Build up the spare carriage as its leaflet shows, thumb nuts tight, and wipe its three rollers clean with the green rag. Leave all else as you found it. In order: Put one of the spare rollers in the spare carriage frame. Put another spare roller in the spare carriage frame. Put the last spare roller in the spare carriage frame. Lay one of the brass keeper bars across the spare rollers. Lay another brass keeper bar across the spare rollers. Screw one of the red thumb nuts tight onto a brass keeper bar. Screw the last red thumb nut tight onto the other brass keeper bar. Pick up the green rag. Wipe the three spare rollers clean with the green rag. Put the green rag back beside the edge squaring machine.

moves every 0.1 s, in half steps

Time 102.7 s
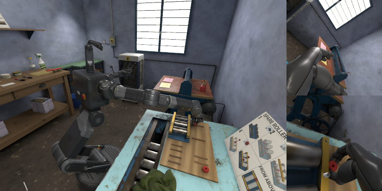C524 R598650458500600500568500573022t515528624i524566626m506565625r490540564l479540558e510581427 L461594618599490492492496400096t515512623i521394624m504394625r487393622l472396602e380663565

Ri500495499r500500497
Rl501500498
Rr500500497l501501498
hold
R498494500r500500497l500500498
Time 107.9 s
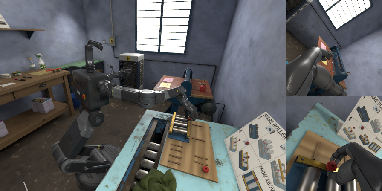C524 R586635454501600501584499445022t515528624i524566625m506564624r490542556l478542551e503577417 L461594618599490492492496400096t515512623i521394624m504394625r487393622l472396602e380663565

R498498500498530500500t501505499i500497499m500499500
R498498500498516502500t501500500i500501500m500501500
Rt500499500
Rt501499500i500502500m500502500
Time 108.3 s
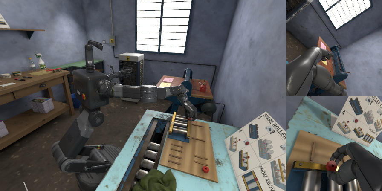C524 R586635454500600500575500434024t515527624i524567625m506565624r490542556l478542551e505572422 L461594618599490492492496400096t515512623i521394624m504394625r487393622l472396602e380663565

Rt500498500i500502500m500503500
Rt500497500i500503500m500503500
Rt500493500i500507500m500507500r500500503l500499501
Rt500494500m500507501r500499504l501498505
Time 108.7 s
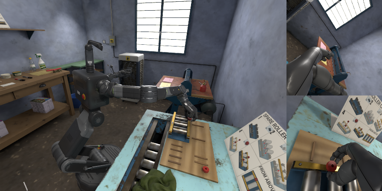C524 R586635454500600500575500434029t515524624i524569625m506568624r490542556l478542551e505572421 L461594618599490492492496400096t515512623i521394624m504394625r487393622l472396602e380663565

Rt500496500r500497504l500499504
Rr500499505l500499503
Rr500499505l500500502
hold
